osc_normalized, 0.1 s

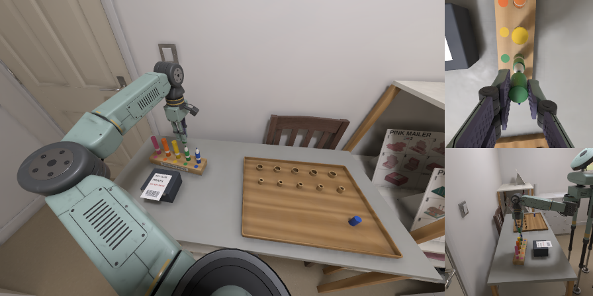R 721 244 193, 0 0 -100, 99 -16 0, 20. Base. Camera 239 11 582, 73 10 -67, 13 -99 0

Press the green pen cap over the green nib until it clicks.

[0.000, 0.000, 0.000, 0.000, 0.000, 0.000, 0.83, 0.000, 0.000, 0.000]
